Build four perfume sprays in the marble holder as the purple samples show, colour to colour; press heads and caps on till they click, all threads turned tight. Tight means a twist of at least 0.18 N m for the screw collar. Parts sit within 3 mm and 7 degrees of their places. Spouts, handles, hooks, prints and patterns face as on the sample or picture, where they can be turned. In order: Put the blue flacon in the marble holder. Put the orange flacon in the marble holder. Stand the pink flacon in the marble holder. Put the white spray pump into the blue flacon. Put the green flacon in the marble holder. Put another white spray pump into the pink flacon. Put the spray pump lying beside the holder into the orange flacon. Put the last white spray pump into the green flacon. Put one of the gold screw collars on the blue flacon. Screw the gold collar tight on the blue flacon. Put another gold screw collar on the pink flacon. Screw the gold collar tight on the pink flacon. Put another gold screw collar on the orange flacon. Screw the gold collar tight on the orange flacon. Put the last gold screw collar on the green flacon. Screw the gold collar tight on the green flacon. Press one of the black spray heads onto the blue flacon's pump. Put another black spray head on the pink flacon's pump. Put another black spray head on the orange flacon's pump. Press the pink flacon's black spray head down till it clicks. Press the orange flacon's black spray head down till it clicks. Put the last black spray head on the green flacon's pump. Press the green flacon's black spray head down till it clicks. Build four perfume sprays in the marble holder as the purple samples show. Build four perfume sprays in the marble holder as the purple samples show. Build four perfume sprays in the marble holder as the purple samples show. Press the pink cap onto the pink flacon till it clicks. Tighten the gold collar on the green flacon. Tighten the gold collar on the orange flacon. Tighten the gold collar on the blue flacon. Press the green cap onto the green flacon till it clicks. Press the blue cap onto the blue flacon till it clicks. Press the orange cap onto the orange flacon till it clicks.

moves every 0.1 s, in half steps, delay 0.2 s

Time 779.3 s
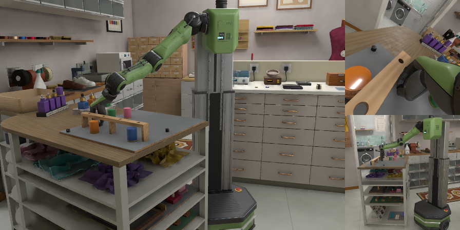C514 R413587582500600500411500545006t515535624i524556625m507557625r490542556e473521633

Rr499498503
Ri497488495m499491495
R500500500i497489496m501492497r500498503
Rr501498503
Rt502522491m500491496
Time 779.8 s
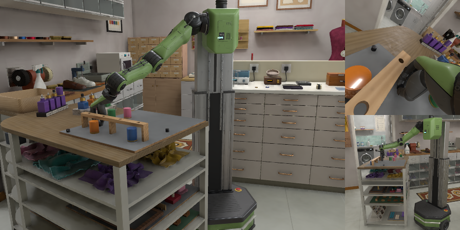C514 R413587582500600500410500545005t515536623i524556625m505557624r489541558e473521633

Ri497488495r500498502
Rr500498502
hold
hold
hold
R500486500502500501500
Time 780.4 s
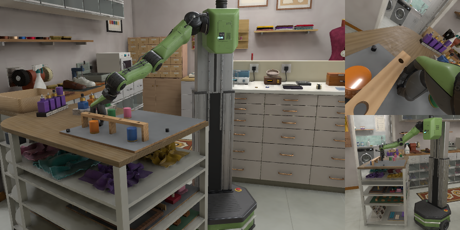C514 R413587582500600500410500545005t515537623i524556625m506558625r490537562e473521633

R500470497503502502500
R501450496503502502500
R506438495505502503500
R521434490505494506500
R535440488504484508500
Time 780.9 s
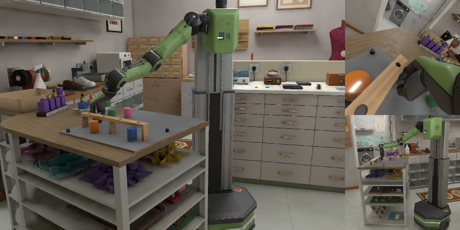C514 R413582581499600502411499545005t514537623i524556625m506558625r490537562e472520634

R546460486503476509500
R550480488501474506500
R552498492502476504500
R545502495500478503500
R529502496
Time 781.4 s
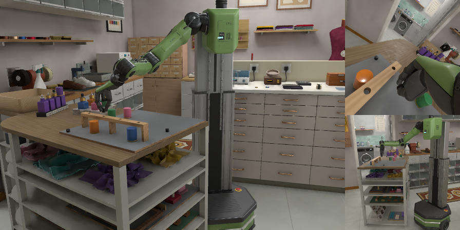C514 R421570579492600504406492532005t514537623i524556625m506558625r490537562e469524641

R511500498
hold
hold
hold
hold
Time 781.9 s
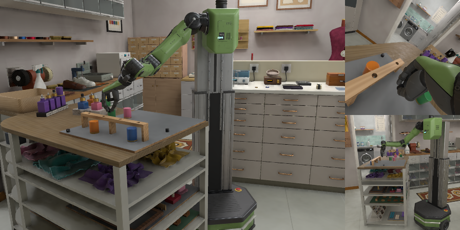C514 R427570578491600503403490523005t514537623i524556625m506558625r490537562e470526644

B500500505
B500500511
B500500512
hold
hold
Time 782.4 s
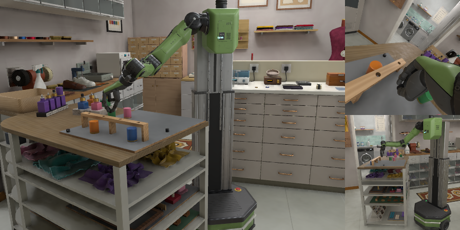C514 R429570576491600503403491521005t514537623i524556625m506558625r490537562e470526643

hold
R512506501500494500500
R526514501500486500500
R545522505500480500500
R556526507500476500500
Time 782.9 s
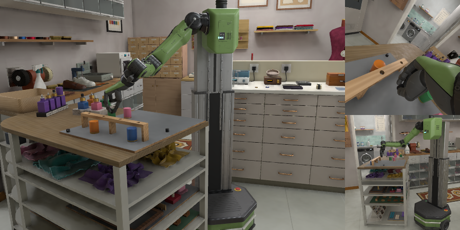C514 R432571575491600503402490518005t514537623i524556625m506558625r490537562e471527642

R558530511498474499500
R555530512498474499500
R546532510500478497500
R538532509501484496500
R529528508501488496500
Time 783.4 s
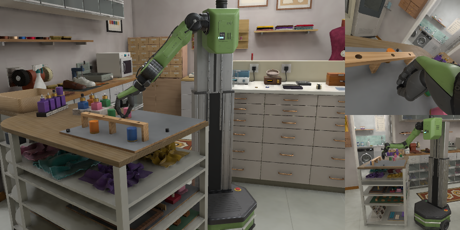C514 R445578577491600500400491497005t514537623i524556625m506558625r490537562e472533652

R521522505500492497500
R512514504500496497500
hold
hold
hold
